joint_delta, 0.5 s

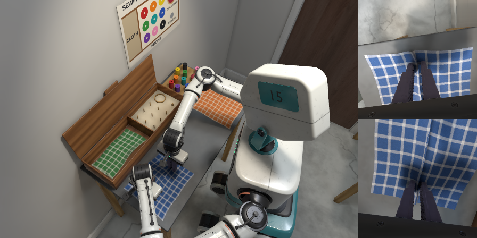R joints 104 3 -100 93 -77 80 11, 386 57 13, 0 0 -100, 97 -24 0, 12. L joints 94 51 -91 109 93 -91 -46, 435 225 13, 0 0 -100, 97 -24 0, 15. Torso joints 205. Base. Camera 202 528 1107, 19 -55 -81, -94 -34 1

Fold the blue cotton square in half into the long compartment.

R498501499499498499498497 L498501499499498502502494
